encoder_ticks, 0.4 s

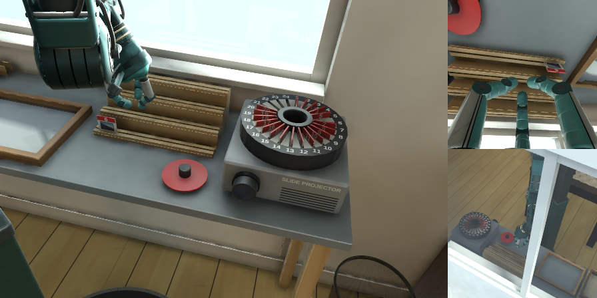R joints -56 1 95 -32 -112 -47, 304 216 131, 18 15 -97, -16 98 12, 20, tips 0 -18 153, 16 9 152, -16 9 153. Torso joints 838. Base. Camera -99 -412 591, 59 50 -63, 69 -72 7
1414,2055,3133,1686,777,1519,20,0,-18,153,16,9,152,-16,9,153,838,0,0,2048

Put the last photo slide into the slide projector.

1322,2180,2899,1813,780,1710,20,0,-18,153,16,9,152,-16,9,153,838,0,0,2048
